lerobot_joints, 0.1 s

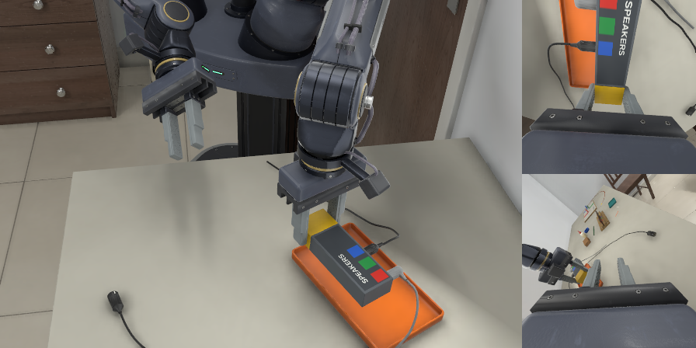R joints -19 67 36 92 30 -40 150, 533 258 162, 69 62 -38, 34 -73 -59, 30. L joints 36 41 17 69 -32 67 -128, 519 471 93, 0 -1 -100, 90 -44 0, 47. Torso joints 456. Camera 1062 703 700, -65 -39 -66, -52 86 0
{"right_j1.pos": -18.9, "right_j2.pos": 67.4, "right_j3.pos": 35.7, "right_j4.pos": 92.4, "right_j5.pos": 29.6, "right_j6.pos": -39.5, "right_j7.pos": 150.4, "right_grip.pos": 28, "left_j1.pos": 36.4, "left_j2.pos": 40.7, "left_j3.pos": 17.5, "left_j4.pos": 69.1, "left_j5.pos": -32.1, "left_j6.pos": 66.7, "left_j7.pos": -128.4, "left_grip.pos": 43, "t1.pos": 455.5}

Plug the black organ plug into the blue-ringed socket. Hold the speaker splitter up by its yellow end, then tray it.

{"right_j1.pos": -18.8, "right_j2.pos": 67.4, "right_j3.pos": 35.7, "right_j4.pos": 92.5, "right_j5.pos": 29.6, "right_j6.pos": -39.5, "right_j7.pos": 150.4, "right_grip.pos": 28, "left_j1.pos": 39.5, "left_j2.pos": 40.9, "left_j3.pos": 16.7, "left_j4.pos": 72.6, "left_j5.pos": -32.7, "left_j6.pos": 62.2, "left_j7.pos": -129.9, "left_grip.pos": 34, "t1.pos": 455.6}
